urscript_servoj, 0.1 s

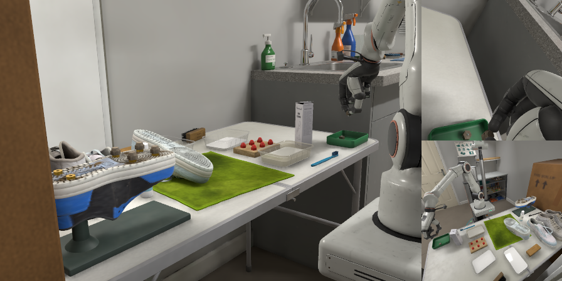R joints 58 12 105 10 34 -37, 437 -493 801, 0 0 -100, 74 -68 0, 1, tips 24 49 154, 26 81 157, 9 63 93, -14 60 83, -31 58 76. Torso joints 282. Base. Camera -164 844 1072, 66 -71 -24, -73 -68 -3
servoj([1.0068, 0.2037, 1.8280, 0.1748, 0.5860, -0.6493])
rq_move(252)
set_thumb([0.024, 0.049, 0.154])
set_index([0.026, 0.081, 0.157])
set_middle([0.009, 0.063, 0.093])
set_ring([-0.014, 0.060, 0.083])
set_little([-0.031, 0.058, 0.076])
set_torso([0.282])
set_base([0.000, 0.000, 0.0000])

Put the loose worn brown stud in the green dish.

servoj([1.0364, 0.2673, 1.8091, 0.2459, 0.5481, -0.7240])
rq_move(255)
set_thumb([0.025, 0.053, 0.153])
set_index([0.027, 0.077, 0.155])
set_little([-0.030, 0.058, 0.075])
